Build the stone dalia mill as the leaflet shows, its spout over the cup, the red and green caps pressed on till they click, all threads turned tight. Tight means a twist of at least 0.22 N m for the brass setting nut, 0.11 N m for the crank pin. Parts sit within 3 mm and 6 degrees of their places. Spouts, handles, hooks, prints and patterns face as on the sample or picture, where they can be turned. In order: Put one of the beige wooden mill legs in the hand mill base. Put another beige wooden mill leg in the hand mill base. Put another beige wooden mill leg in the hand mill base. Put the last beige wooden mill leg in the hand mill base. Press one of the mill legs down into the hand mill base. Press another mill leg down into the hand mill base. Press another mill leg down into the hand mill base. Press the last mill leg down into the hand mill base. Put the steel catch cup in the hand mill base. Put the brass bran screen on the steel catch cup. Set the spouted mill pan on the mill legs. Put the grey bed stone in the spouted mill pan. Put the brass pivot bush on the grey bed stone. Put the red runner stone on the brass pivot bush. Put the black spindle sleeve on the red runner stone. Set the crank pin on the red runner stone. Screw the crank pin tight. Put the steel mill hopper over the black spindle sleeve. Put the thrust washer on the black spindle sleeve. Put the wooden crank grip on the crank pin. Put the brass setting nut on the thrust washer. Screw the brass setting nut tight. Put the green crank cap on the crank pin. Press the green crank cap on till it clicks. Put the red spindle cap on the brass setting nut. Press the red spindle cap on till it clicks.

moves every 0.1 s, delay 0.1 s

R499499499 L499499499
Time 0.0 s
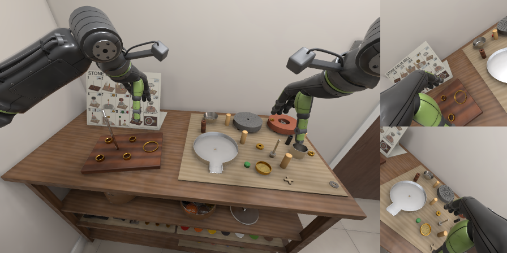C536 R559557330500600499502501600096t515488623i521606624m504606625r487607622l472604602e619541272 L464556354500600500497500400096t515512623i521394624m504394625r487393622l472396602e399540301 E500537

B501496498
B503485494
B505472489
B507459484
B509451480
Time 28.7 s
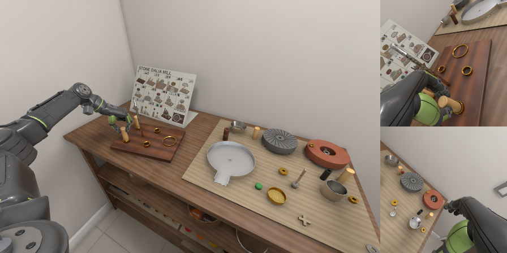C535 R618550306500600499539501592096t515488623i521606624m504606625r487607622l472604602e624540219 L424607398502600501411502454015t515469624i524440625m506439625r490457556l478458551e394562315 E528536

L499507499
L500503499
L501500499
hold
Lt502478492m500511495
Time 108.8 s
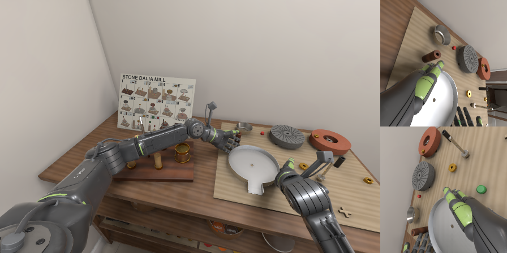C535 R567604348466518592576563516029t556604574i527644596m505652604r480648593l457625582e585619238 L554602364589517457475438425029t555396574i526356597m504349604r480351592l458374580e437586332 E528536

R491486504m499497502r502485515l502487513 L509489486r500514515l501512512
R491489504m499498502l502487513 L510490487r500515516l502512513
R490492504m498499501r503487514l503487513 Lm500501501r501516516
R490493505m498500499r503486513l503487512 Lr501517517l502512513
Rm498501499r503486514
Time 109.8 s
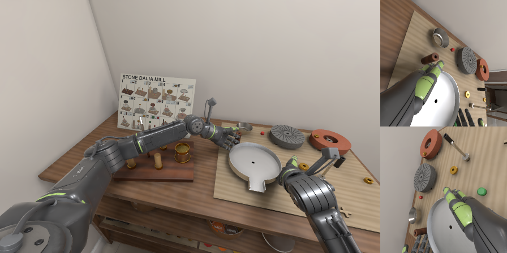C535 R568601347466518592576563515029t556604574i527644596m503652604r484645597l461623585e586618239 L554600365589518457476438425029t555396574i526356597m504349604r483355597l460377585e436585332 E528536

R488493506r499486512 L511495484l501513511
R489489505m501502497l500487512 L510490485l501513511
R490483503m501503496 L510483486r498516514
R490473503r499486513l500488511 L510474486e506495503
R490463503r499486513 L510466484l501511510e505492504
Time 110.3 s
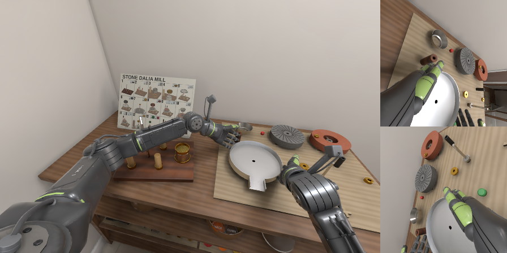C535 R568598346466518592576563516028t556604574i527644596m504651605r483644598l460622586e586617240 L553596365589517457476438425030t555396574i526356597m504347602r484357599l461379587e436584333 E528536

R489456502m500503496 L509459482495503495500r498514512e504489505
R489454500506495504500r500487512 L508455479495502495500e503487505
R488451498506492504500 L506452476495499495500r497513511l500510509
R489450496506490505500l502490510e507480516 L505452473495497495500l500509508
R488451494506490505500r500488512e508479515 L504452470495497494500
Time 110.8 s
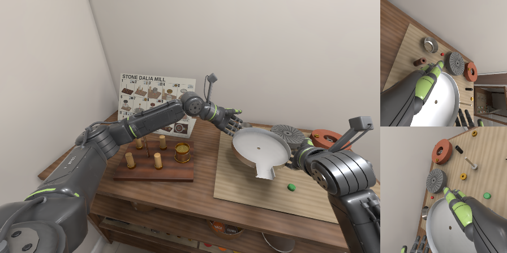C536 R568574343461518590575563520028t556604574i527644596m505651605r483644598l459622586e591606251 L551572360591518462480439423030t555396574i526356597m504347602r483357599l460379587e433572335 E528536

R488451492506490505500 L504452469495497494500r497512511l501509508
R488452491505489505500r499488512l502490510 L503453469495496494500l501509508
R488451491505489505500 L502452470495496494500r498512511
R487452491505489505500 L502453470495496495500l501509508
R487456490505489504500r499488511l501490509 L502456469496496495500
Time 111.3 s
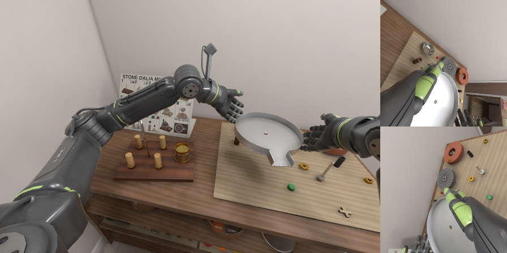C535 R566553337450518585572564529028t556604574i527644596m505651605r483645597l460623585e595595257 L548551352595517474489438422030t555396574i526356597m504347602r482356598l460378586e432563336 E528536

R487468487505488504500e502486506 L502467466496495494500
R487479485505487505500 L501479466496494494500l502509509
R488491488504489505500r499488512l501489510 L503491470497496494500
R488497493504492505500 L505497477497498494500e502501501
R489499499504494505500 L507500485l502509509e502501500
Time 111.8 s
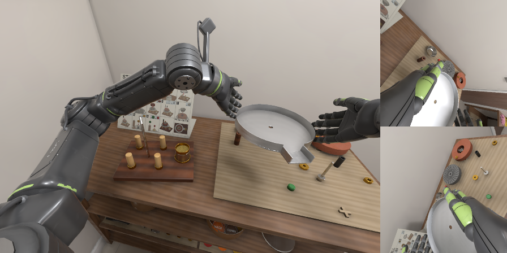C535 R564543329438518577567564539028t556604574i527644596m505651605r482645597l460622585e598587260 L544541341598517488501438421030t555396574i526356597m504347602r482355597l460377585e432555337 E528536

R489498502r499488511 L508498490e502505501
Lr498512512l501509509e503506501
Rl502490509
Lr498513512
Ll501510510
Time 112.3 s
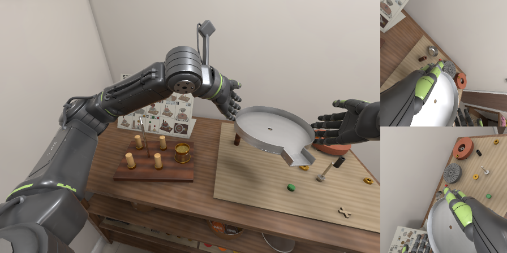C535 R564543329437517576566563540028t556604574i527644596m505651605r482645597l460622585e598587259 L544542340598517489501438421030t555396574i526356597m504347602r482354597l460377584e432554337 E528536

Rl502490510 B500499503
B500495514
Lr498514513 B501489531
Rl502490510 B502482548
Ll501510510 B503479557
